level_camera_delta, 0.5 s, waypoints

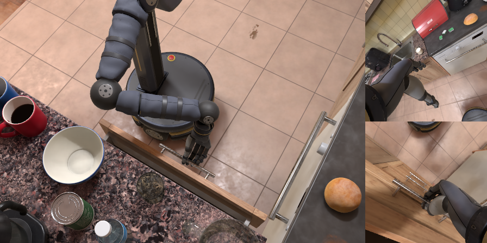R -31 1160 385, -46 49 -74, 25 87 42, 2, tips 15 41 123, 20 57 125, 5 58 125, -12 61 122, -28 58 109. L 238 732 822, 0 100 0, -91 0 42, 96, tips 15 12 123, 21 -106 124, 4 -106 125, -13 -107 122, -28 -104 102. Camera 2063, -3 91 42, 100 3 0

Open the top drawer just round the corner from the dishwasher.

R597500659510500494498t504526487i500486495m500493497r500496499l500499500 L500500501500500500500
